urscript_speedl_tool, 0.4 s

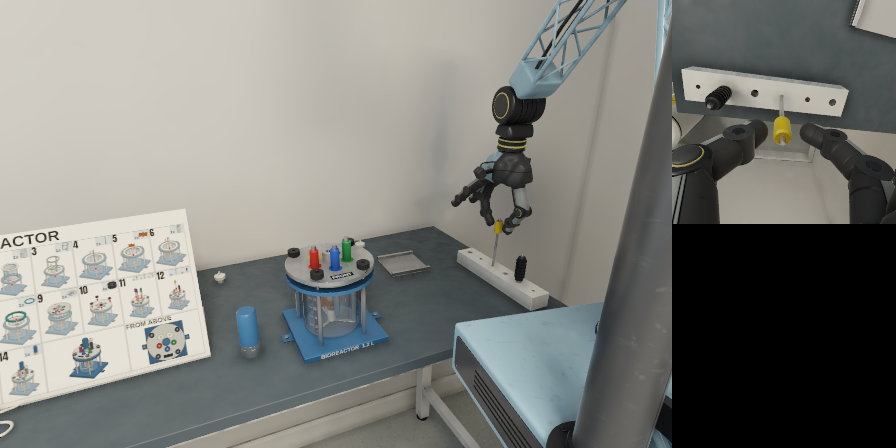R 386 377 938, -2 100 5, -43 -5 90, 31, tips 0 -28 176, 30 125 157, 0 26 178, -30 124 157. Base. Camera 535, -1 37 93, 100 4 0

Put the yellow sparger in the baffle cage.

speedl(in_tool([0.000, -0.001, -0.001, 0.00, 0.00, 0.00]), a=5)
rq_move(208)
set_thumb([0.000, 0.007, 0.000])
set_index([0.000, 0.000, 0.000])
set_middle([0.000, -0.009, 0.000])
set_ring([0.000, 0.000, 0.000])
set_base([0.000, 0.000, 0.000])
